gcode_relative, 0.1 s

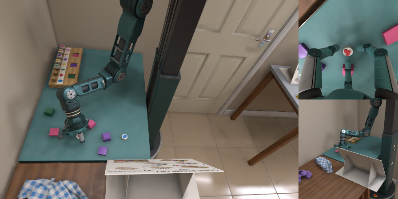R 306 313 29, 1 0 -100, 48 -88 1, 53, tips 0 -35 153, 30 18 152, -30 17 153. Base. Camera 129 788 919, -16 -62 -77, -99 5 16

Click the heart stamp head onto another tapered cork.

G91 G1 X-0.5 Y-0.6 Z-4.0 A0.0 B0.0 C0.0 S30.6
M100 (thumb) 0.0 1.2 0.0
M100 (index) -1.6 -1.4 0.0
M100 (middle) 1.8 -0.5 0.0
